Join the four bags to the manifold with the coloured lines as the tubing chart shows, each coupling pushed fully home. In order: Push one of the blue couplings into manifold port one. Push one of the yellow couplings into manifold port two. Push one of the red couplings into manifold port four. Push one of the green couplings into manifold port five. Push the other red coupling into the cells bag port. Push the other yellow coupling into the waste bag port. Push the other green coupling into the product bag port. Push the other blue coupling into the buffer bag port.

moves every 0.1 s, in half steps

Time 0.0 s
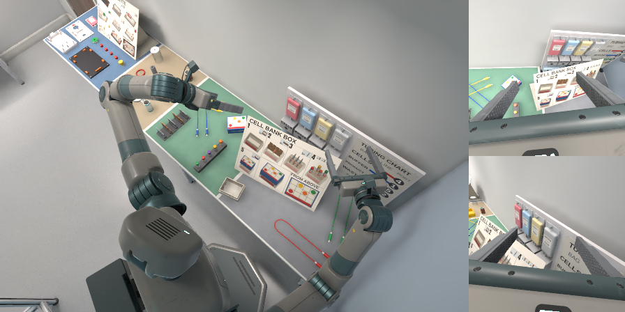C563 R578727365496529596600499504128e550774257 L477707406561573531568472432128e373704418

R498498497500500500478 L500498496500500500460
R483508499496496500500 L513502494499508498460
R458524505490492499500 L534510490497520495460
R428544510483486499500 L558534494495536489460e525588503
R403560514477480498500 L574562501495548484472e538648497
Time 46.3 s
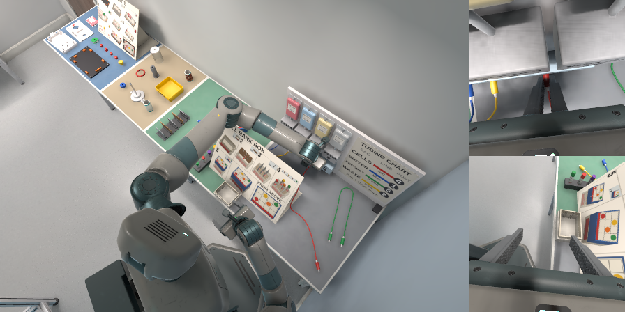C563 R464797333459577548572495569104e516800241 L564810391522595524572501431012e475726410

L496496493
hold
hold
hold
L496494493500500500520
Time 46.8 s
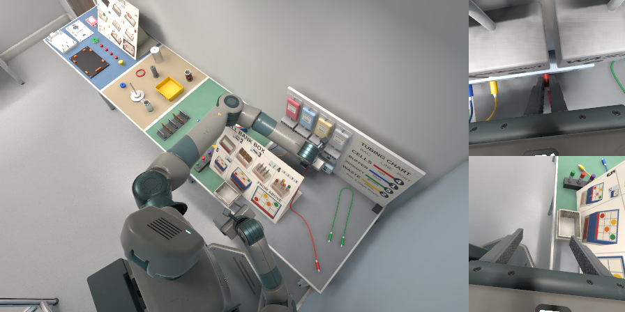C563 R465797334459577548572495569104e516800241 L564810391523594525572500431012e474725411

hold
L497496495
hold
L501496497
L500470486502506499500
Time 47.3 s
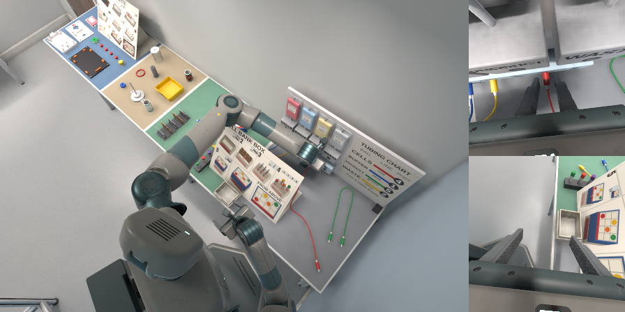C563 R464797333459577548572495569104e515800241 L563810390523594525572500431032e474725411

L504444469502514499500
L521430439503534498500
L542436414504552500500
L560458396506568498500
L568476391506574498500e554484466
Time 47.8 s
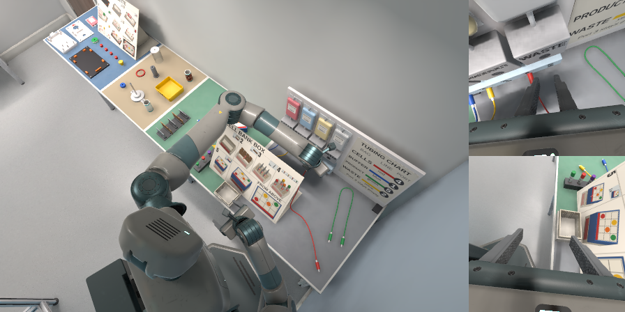C563 R464797333459577548572495569104e515800241 L569799378530593520552502415032e479719409

L564492391505578497500e548490467
L556494394506578494500e542494469
L541494396503578493500e532498475
L527494400503578493500e521494484
L510494404501578494500
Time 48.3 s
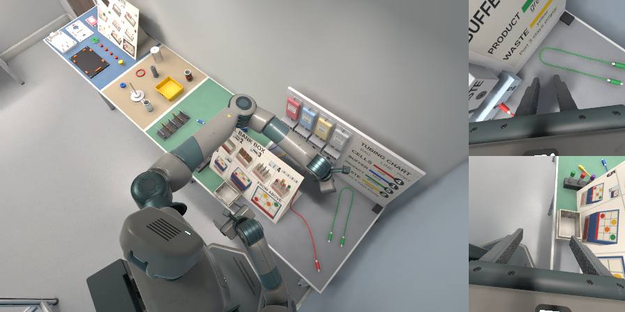C563 R464797333459577548572495569104e515800241 L580798356540592504498505400032e487717403

L499494408501578494500
L492496413500578496500
L488498418500578496500
L485504424498578497500
L484510430499578498500
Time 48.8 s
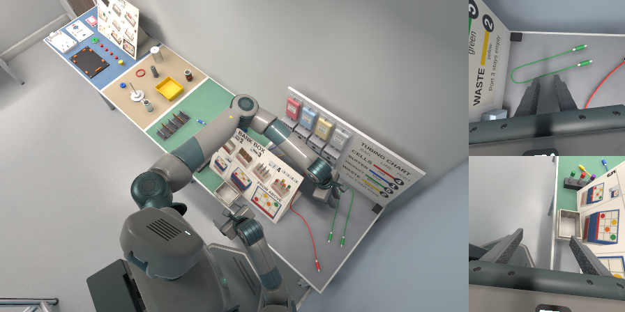C563 R464797333459577548572495569104e515800241 L579797338538590481445506417032e488717402

L484514437498578501500
L486516440499578503500
L486514445502578503500
L489512445502580503500
L491508449503580505500
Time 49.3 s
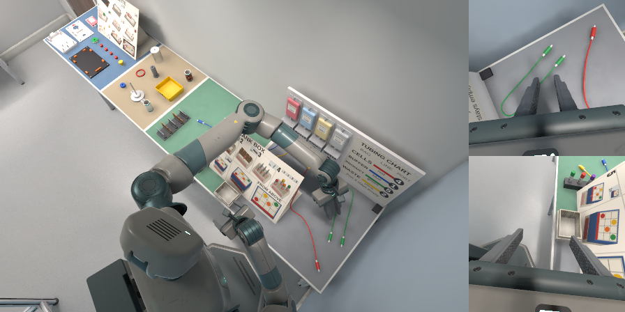C563 R465797333459577548572495569104e515800241 L576801327521591464409505460032e494720397

L495504451503578505500
L496502453506578506500
L497504454508576505500
L497510457508572505500
L499520461507562503500
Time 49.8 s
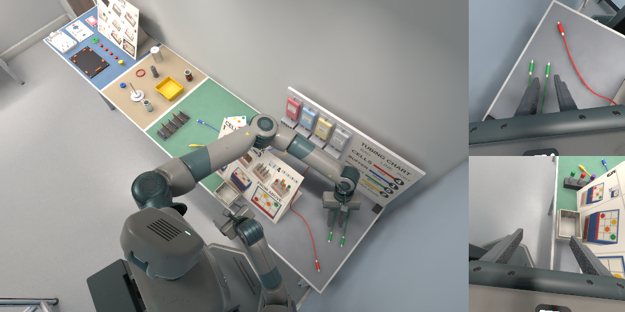C563 R465797333459577548572495569104e515800241 L576802317496593463401502514032e506722382

L496530467506546501500
L496538474506532501500
L495528484
L496516493
hold
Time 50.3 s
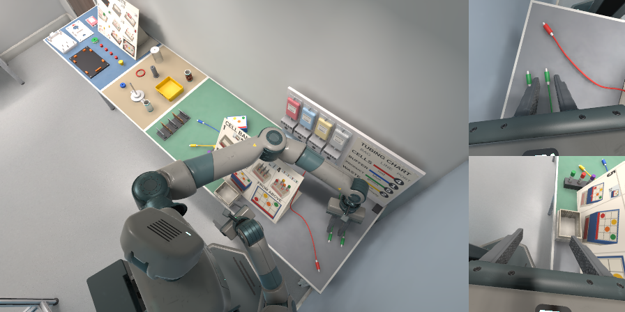C563 R465797333459577548572495569104e515800241 L576809312487594468407499537032e511725372

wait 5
L498498501
hold
hold
L497498499e503488498
Le507476496
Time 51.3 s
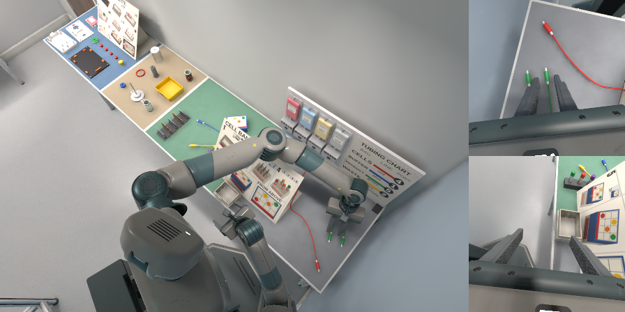C563 R465797333459577548572495569104e515800241 L576809313487594468407500537032e511725372

Le512462493
Le512458493
Le510464494
hold
hold
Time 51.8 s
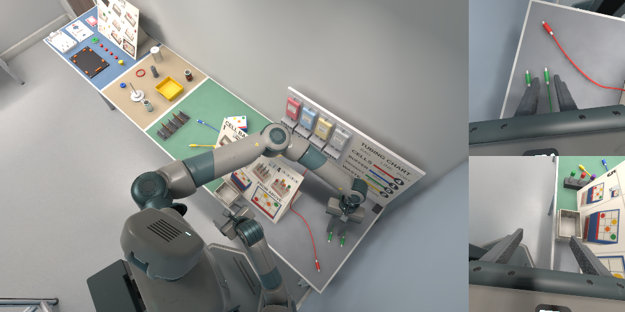C563 R465797333459577548572495569104e515801241 L576809312487594468407500537032e513717372

hold
hold
L497522495500502500500
L496544490
L494562487501502497500
L494562487501502497500
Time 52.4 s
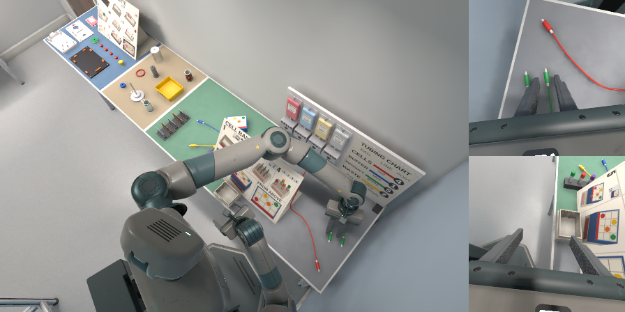C563 R465797333459577548572495569104e515801242 L575815311487594468407500538032e514721370

L494552490
L496536490
L497520492
L498508497
hold
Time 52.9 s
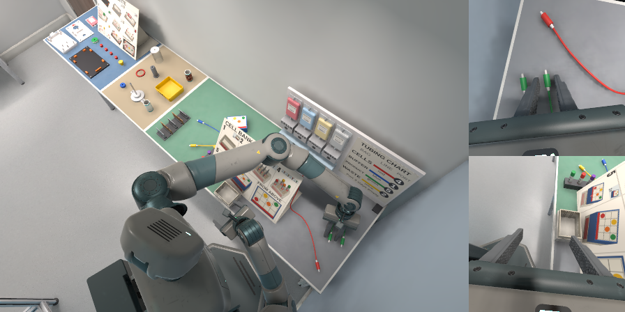C563 R465797333459577548572495569104e516801242 L575822310487594468408500538032e514726367

L497502499500500500468
hold
hold
hold
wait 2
L497472499499494498500
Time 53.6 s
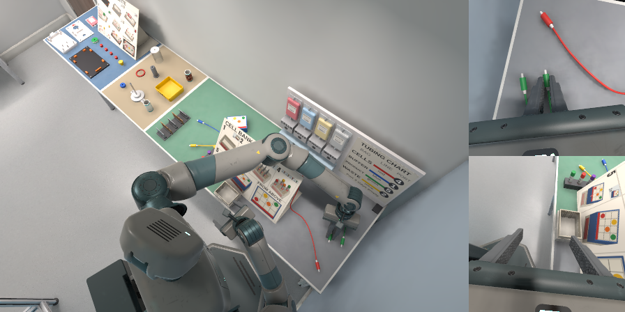C563 R464797333459577548572495569104e516801241 L575822310487594468408500538013e514726367

L497442502499486498500
L494410513497466495500e478432566
L491400523493448493500e461420591
L488408534491434489500
L489424538491428489500
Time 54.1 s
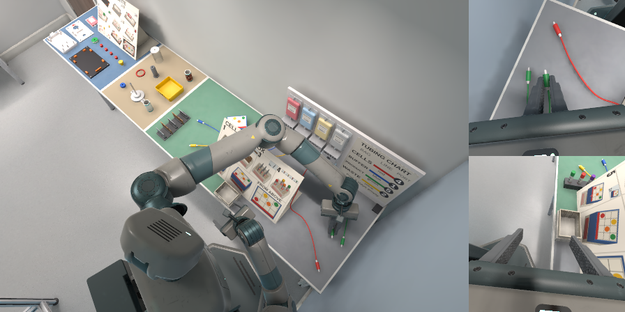C563 R465797333459577548572495569104e515801241 L574807313500594465401505513013e508713381

L491436541491424489500
L495444544491424489500
L498448546491424489500
L503448550494424490500
L510448553493422493500
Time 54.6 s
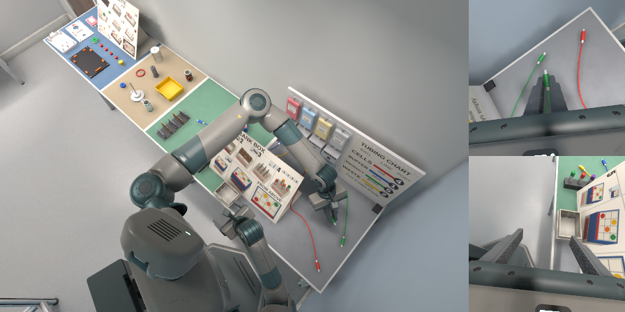C563 R464797333459577548572495569104e516801242 L573795323528590467410513459013e497698395

L515448557493422493500
L521448563494422494500
L525444565497422495500
L526436571499422498500
L528426574501422502500
